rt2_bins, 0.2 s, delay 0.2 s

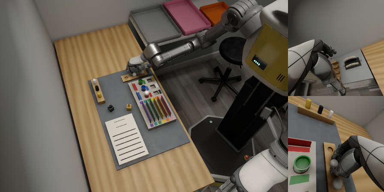R 409 -599 37, 4 2 -100, 69 -72 1, 20, tips 15 32 134, 26 68 135, 6 69 135, -11 44 68. L 647 223 557, 0 0 -100, -100 0 0, 104, tips 9 10 133, 25 -112 135, 7 -113 135, -11 -113 131. Base. Camera 920 198 1156, -34 -46 -82, -81 59 0

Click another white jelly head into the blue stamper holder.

0 129 133 144 128 128 133 242 128 128 128 128 128 128 128 128 128 128 128 127 128 128 128 128 128 128 0 128 128 128 128 128 128 128 128 128 128 128 128 128 128 128
